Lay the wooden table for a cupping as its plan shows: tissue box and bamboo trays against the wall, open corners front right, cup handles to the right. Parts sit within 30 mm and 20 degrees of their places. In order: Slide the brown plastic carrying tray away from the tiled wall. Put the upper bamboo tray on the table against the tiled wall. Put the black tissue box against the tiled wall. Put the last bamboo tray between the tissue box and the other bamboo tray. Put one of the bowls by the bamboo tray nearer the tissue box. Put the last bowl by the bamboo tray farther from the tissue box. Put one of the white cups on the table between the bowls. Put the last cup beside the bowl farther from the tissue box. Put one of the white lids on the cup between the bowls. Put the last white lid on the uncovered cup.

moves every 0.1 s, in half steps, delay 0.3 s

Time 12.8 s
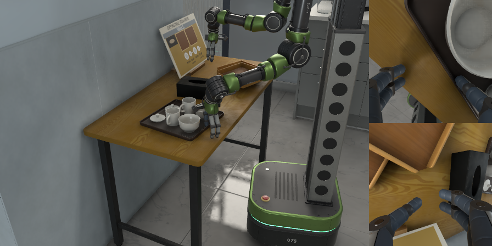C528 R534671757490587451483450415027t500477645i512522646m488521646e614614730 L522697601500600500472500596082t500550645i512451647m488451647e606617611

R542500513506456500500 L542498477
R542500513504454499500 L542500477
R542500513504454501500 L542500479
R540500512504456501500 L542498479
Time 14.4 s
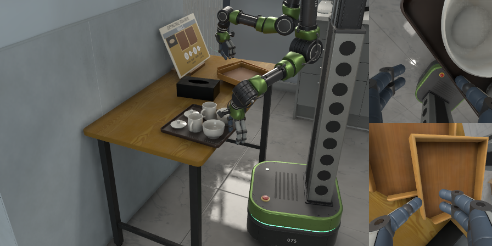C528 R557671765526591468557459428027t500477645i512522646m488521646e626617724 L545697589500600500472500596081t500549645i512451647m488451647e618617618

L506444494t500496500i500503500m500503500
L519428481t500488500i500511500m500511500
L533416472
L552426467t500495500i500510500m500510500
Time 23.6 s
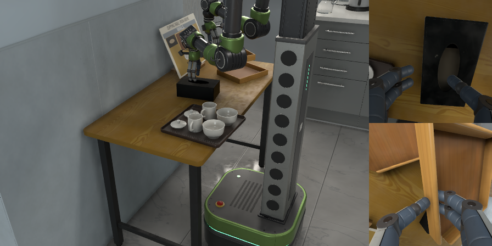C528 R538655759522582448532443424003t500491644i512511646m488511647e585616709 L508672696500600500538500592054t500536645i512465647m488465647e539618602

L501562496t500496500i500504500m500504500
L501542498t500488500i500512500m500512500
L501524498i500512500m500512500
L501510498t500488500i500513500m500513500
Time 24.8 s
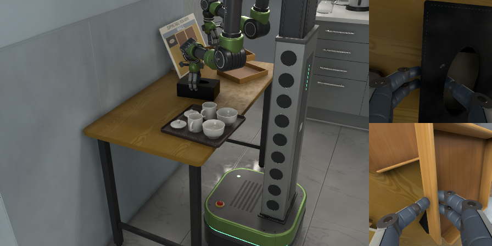C528 R538655759522582448532443424003t500491644i512511646m488511647e585616709 L508687696499600500538501592026t500522645i512478646m488479646e539617603

L498470493501498498500m500505499
L489460477503492499500
L479460452502486501500
L466466422500476500500
L455474399500470500500
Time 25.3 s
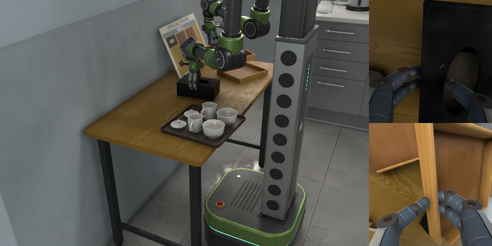C528 R538655759522582448532443424003t500491644i512511646m488511647e585616709 L507684695500600500537500593026t500522644i512478646m488479646e540618602

L449480386500466500500
L446484381500466500500
Rt500518492i500475485m500477487 L446486381500466500500
L449488386500468500500
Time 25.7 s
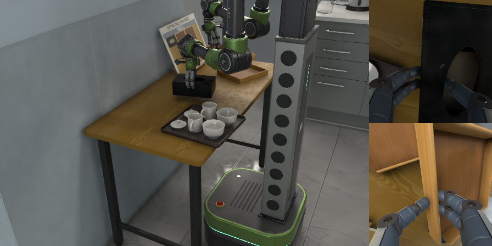C528 R538655759522582448532443424003t500491644i512511646m488511647e585616709 L501678682500600500523500597026t500522644i512478646m488479646e547617592

L456492402499472502500
L465494424499478502500
L481496453
L491496478
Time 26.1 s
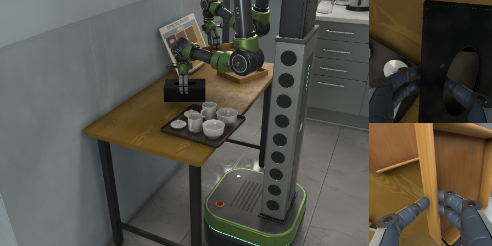C528 R538655758522582448532443424003t500491644i512511646m488511647e585616709 L491676661501600500503500600026t500521644i512478646m488479646e557615587

hold
hold
hold
R498502493498510499500 L478500490502490501500
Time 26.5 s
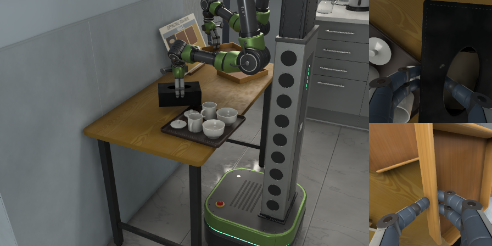C528 R538655758522582448532443424003t500491644i512511646m488511647e585616709 L487676653500600500495500600026t500521644i512478646m488479646e560615588

R495506490498520499500 L452500481502480501500
R491512484498532499500 L420502469502468501500
R488516481498540499500 L401502461500460500500
R486520478498544499500 L390504457500456500500
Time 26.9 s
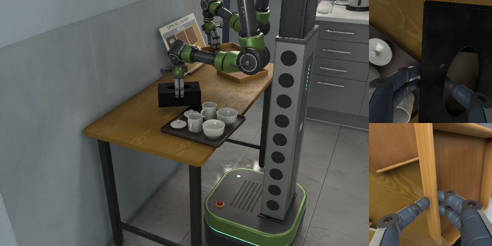C528 R537655758520582447530443423003t500491644i512511646m488511647e585616708 L485676653500600500492500600026t500521644i512478646m488479646e559615589

R486520478498546499500 L386504456502454501500
R487520476498546499500 L384504455501454503500
R485518476500546500500 L384502455499454502500
R486520474498546499500 L386502456499454502500
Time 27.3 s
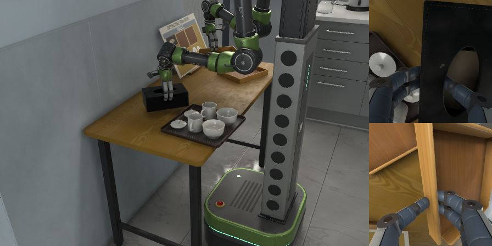C528 R535659755507582443510443418003t500491644i512511646m488511647e587617706 L467677646501600500469500595026t500521644i512478646m488479646e551617597

R486520474498546499500 L386504456499454502500
R487520472498546499500 L386504456501454503500
R487520470498546499500 L386504457501454503500
R486518467497546501500t500517493 L386502457499454502500
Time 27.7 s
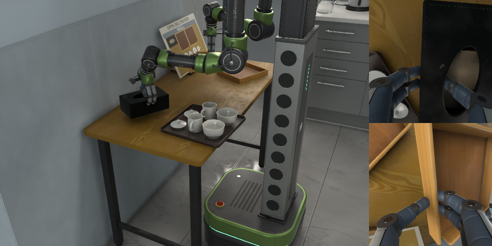C528 R531663751491582444487443419003t500491644i512511646m488511647e590617702 L446678639501600500443500582026t500521644i512478646m488479646e538617602

R485518465497546501500 L389502459499456502500
R485518465499546502500 L405502464499462502500
R484518462499546502500 L427502472501470503500
R484518462497546501500 L459500483
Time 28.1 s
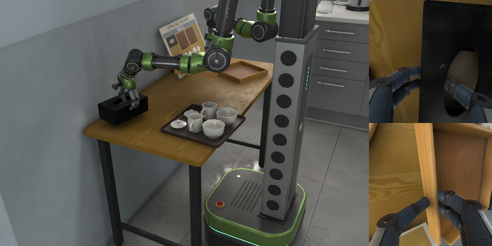C528 R528667745475582449464443426003t500490644i512511646m488511647e594618697 L425680631501600500422500562026t500521644i512478646m488479646e521616604

R482518460497546501500 L484496492499492502500
R482518460497546501500
R481518459497546501500 L502496501499500502500
R479518458497546501500
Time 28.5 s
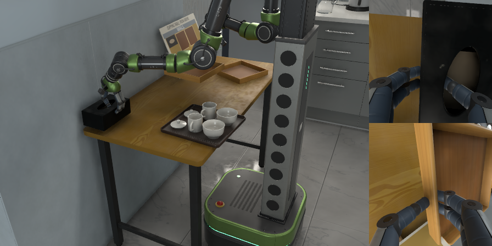C528 R524670739462583458444444439003t500490644i512511646m488511646e600617692 L413681627500600501412500548026t500521644i512478646m488479646e513613605

R477518458497546501500
R477518456499546502500
R477518458499546502500
R477518456499546502500
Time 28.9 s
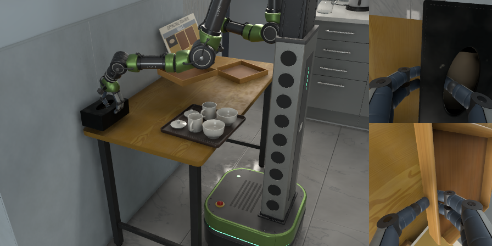C528 R520674732452583471429444458003t500490644i512511646m488511646e605617690 L413681627500600500412500548026t500521644i512478646m488479646e513613605

R475518457497546501500
R475516457499546502500
R474516459499546502500
R474516461499546502500
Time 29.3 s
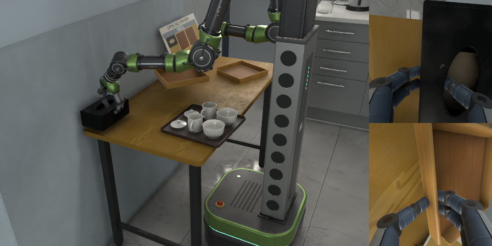C528 R515678724446583486420444479003t500490644i512511646m488511646e608616691 L413681627500600500412500548026t500521644i512478646m488479646e513613605

R473516463499546504500
R468516465499548504500
R467516467499546502500
R459516473499546502500
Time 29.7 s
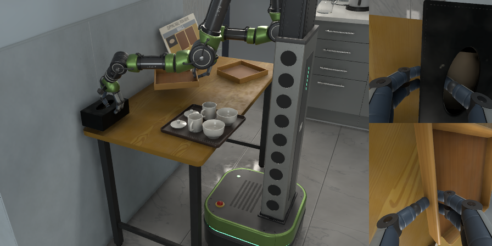C528 R510681717445583502417445503003t500490644i512511646m488511646e608616694 L413681627500600500412500548026t500521644i512478646m488479646e513613605

R457516478499544502500
R458514487499538502500
R464510494499530502500
R476504496499518504500
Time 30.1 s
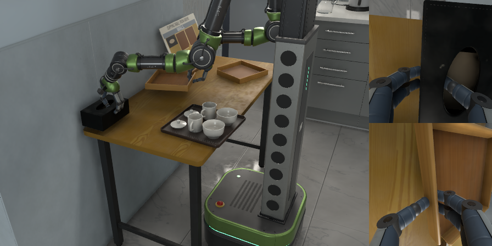C528 R503685712447583518421445527003t500490644i512511646m488511646e602617696 L413681627500600500412500548026t500521644i512478646m488479646e513613605

hold
R500496500501502503500
hold
R504496501503500503500
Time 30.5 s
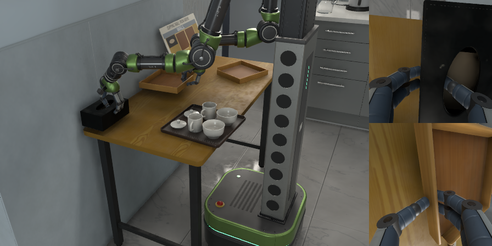C528 R496687711451583526427445540003t500490644i512511646m488511646e596617697 L412681627500600500412500548026t500521644i512478646m488479646e513613605

Ri500475485
hold
R503498499
hold
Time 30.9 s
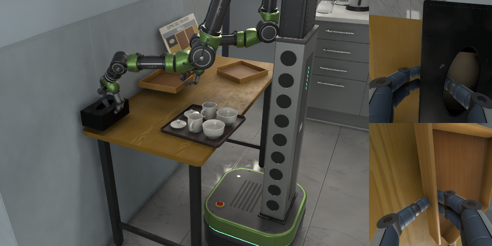C528 R496687711451583527428444540003t500490644i512511646m488511646e596617697 L413681627500600500412500548026t500521644i512478646m488479646e513613605

L504494501
hold
hold
hold
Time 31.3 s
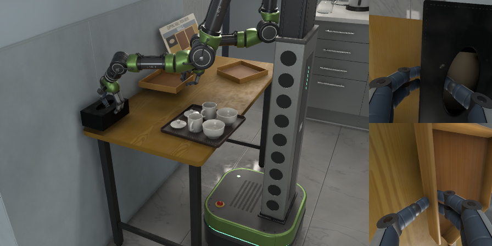C528 R496687711451583527428444540003t500490644i512511646m488511646e596617697 L413681627500600500412500548026t500521644i512478646m488479646e513613605

R490506509 L501498496503502499500
R480516514503500503500 L501500492506504496500
R479530516 L501500492
R486540510
R497542503
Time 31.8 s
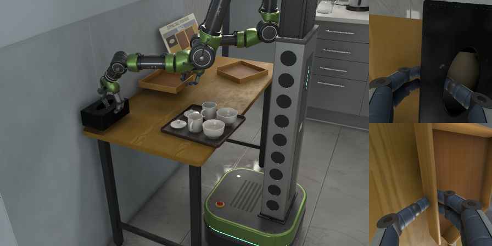C528 R495688712451583527428444540003t500490644i512510646m488511646e595618697 L413681626501600501413500549026t500521644i512478646m488479646e512613605

R502536501
R503524499
R502514501500500500500t500513495i500480489m500483491
R502502501t500505499i500493497m500494498
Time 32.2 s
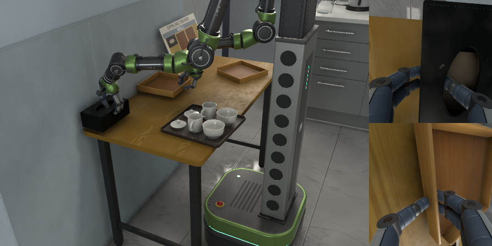C528 R493695714451582528428443539003t500490644i512511646m488511646e591617698 L413681626502600502413501550026t500521644i512478646m488479646e512613605

R502496501t500499500i500501500m500501500
R503494499t500498500i500502500m500502500
R503490499t500496499i500503499m500503499
R504478499t500496500i500503499m500503499
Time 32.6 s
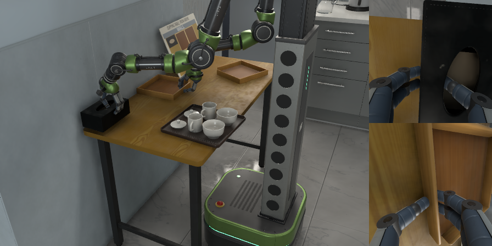C528 R493697714451583528427444540005t500490645i512511646m488512647e590617698 L413681626502600502413501550026t500521644i512478646m488479646e512613605

R504462499t500493501i500506500m500506500
R499454496501498504500
R493452489502496507500i500503501m500503500
R486454478504490514500
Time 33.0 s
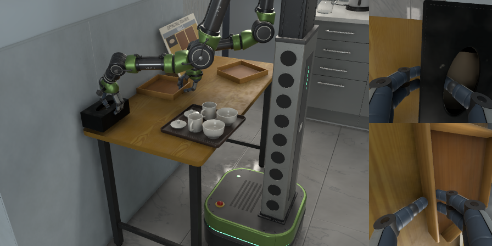C528 R493695713451582528428443540013t500485644i512515646m488515646e591617698 L413681626502600502413501550026t500521644i512478646m488479646e512613605

R481454470505488517500t500496500i500503500m500503500
R487446476504490514500
R494440492
R507454511499502497500
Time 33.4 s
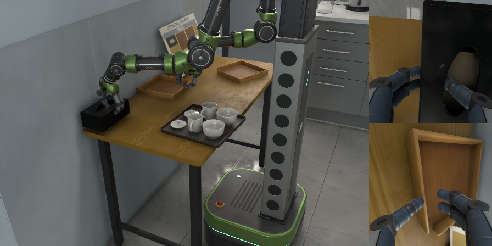C528 R491687711445579527429439536021t500481645i512519647m488519647e595618697 L413681626502600502413501550026t500521644i512478646m488479646e512613605

R517478523498508489500
R520512526496510486500
R517532523496510486500
R512532515497506490500
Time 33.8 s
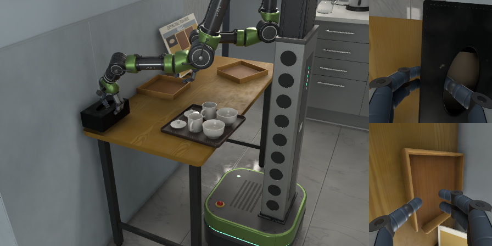C528 R490678710443577526430437534027t500477645i512522646m488522647e596617697 L413681626502600502413501550026t500521644i512478646m488479646e512613605

hold
hold
hold
hold
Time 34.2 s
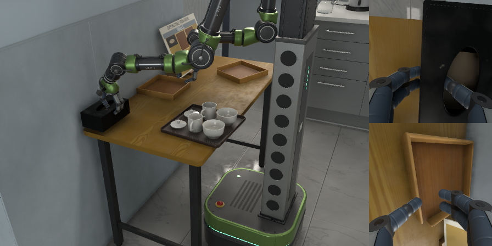C528 R492682713450582528428443539028t500477645i512522646m488522647e593618697 L413681626502600502413501550026t500521644i512478646m488479646e512613605

hold
hold
R504498501
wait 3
R507500509500510500500 L489506507501500498500
R514498515498520499500 L479518512
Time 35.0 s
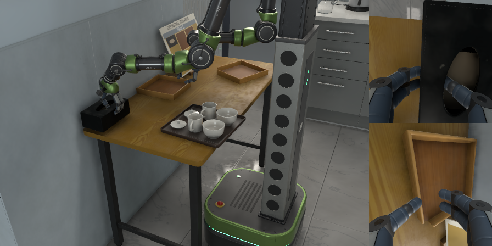C528 R493682714450582527428443539028t500477645i512522646m488522647e594618697 L413681626502600502413501550026t500521644i512478646m488479646e512613605

R521498524498532499500 L479526512
R525498530499540497500 L489528507
R530498534499544497500 L497520503
R532496537499546497500 L500512500500500500500t500496499i500505498m500504499
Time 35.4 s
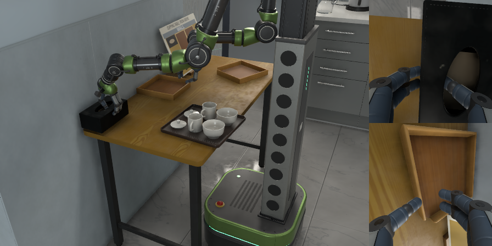C528 R495682716454583532432444547028t500477645i512522646m488522647e594618697 L410684627504600502413502550026t500521644i512478646m488479646e507611605

R532496537498546499500 L503502499t500499500i500502500m500501500
R530498536498546499500 Lt500501500i500499500m500499500
R528498535498546499500 L503498499t500502500i500497500m500497500
R528498535498546499500 L502492501t500503500i500496500m500496500
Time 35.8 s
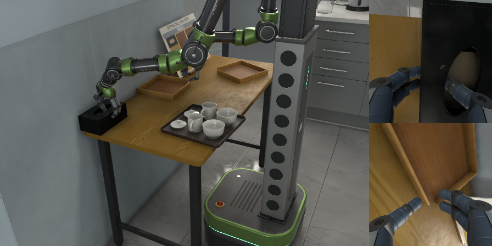C528 R500682723465584542447445564028t500477645i512522646m488522647e595617697 L409687627504600502413503550026t500522645i512479646m488479646e505611606

R530496536498546499500 L502476501t500504500i500495500m500495500
R532496537498546499500 L503458499t500510500i500490500m500490500
R532496537498546499500 L503452492t500510500
R530498536498546499500 L498452482t500509500
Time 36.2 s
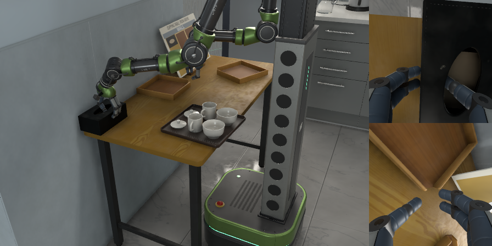C528 R505682729479584549467446578028t500477645i512522646m488522647e595618697 L409686627504600502413502550033t500525645i512475646m488475646e506611606

R529498538498546499500 L489460454t500504500m500497500
R529498538498546499500 L478464424t500501500
R529498538498546499500 L470468400
R530498536498546499500 L468472387
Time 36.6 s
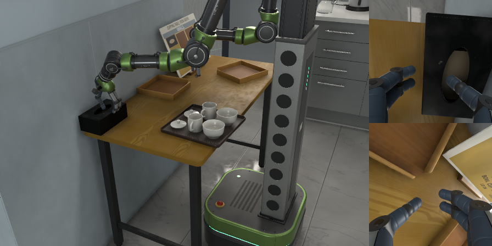C528 R511682736494585552491448585028t500477645i512522646m488522647e595618697 L408678624504600502413502550052t500536645i512467646m488467646e507611605

R530496536500544500500 L468476380
R530496536499544502500 L466476380
R529496538499546502500 L466474380
R529498538497546501500 L466472380
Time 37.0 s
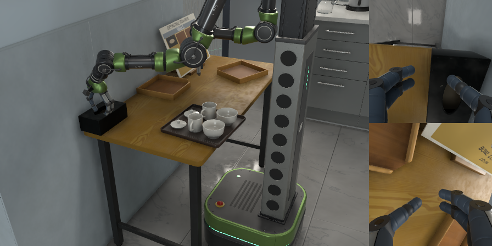C528 R516681743509586550515449585028t500477645i512522646m488522647e594618697 L402673605504600503413502550052t500536645i512467646m488467646e501609599

R531498539497546501500 L466470380
R531498539497546501500 L466472380
R530498540499546502500 L465470382
R530498540499546502500 L467470382
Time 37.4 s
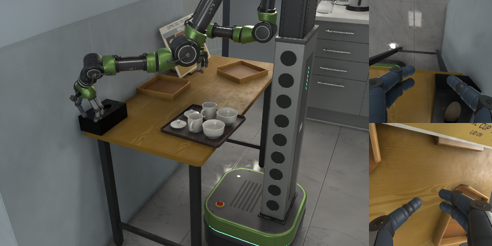C528 R522681749522587544539450578028t500477645i512522646m488522647e593618698 L395669583504600503413502550052t500536645i512467646m488467646e493604591

R530498540499544502500 L469468383
R531498539497544501500 L470470387
R531498539497546501500 L475472404
R532498541499546502500 L480478425
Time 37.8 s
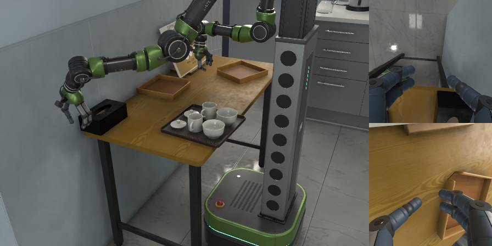C528 R527681756533587535560451564028t500477645i512522646m488522647e591617699 L389664562504600503413502550052t500536645i512467646m488467646e483595580

R532498541499546502500 L490484456
R532498541499546502500
R533498539499546502500
R532498541499544502500
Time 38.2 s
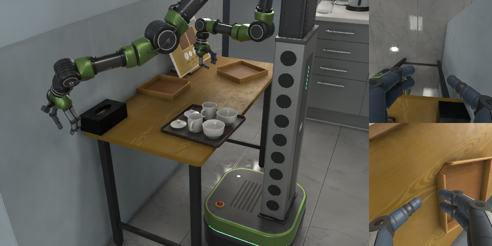C528 R533681763541588524576453545028t500477645i512522646m488522647e589617701 L384660547504600503413502550052t500536645i512467646m488467646e474584571

R532496541501544503500
R531496539501544503500
R531498539502546501500
R533498539499546502500
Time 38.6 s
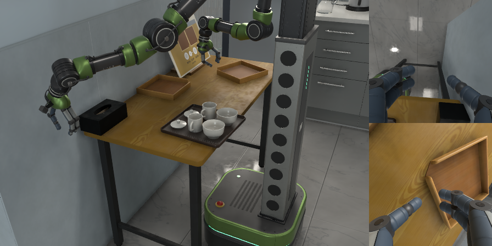C528 R538680770544589511586454522028t500477645i512522646m488522647e587617704 L384660547504600502413502550052t500536645i512467646m488467646e474584571

R532498541499546502500
R533498539501546503500
R533498539501546503500
R533498539501544503500
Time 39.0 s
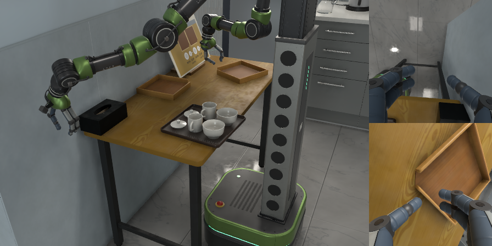C528 R544680776545589498589455496028t500477645i512522646m488522647e586617708 L384660547504600502413502550052t500536645i512467646m488467646e474584571

R534498542501544503500
R535498540501544503500
R535498540502546501500
R533498539502546501500
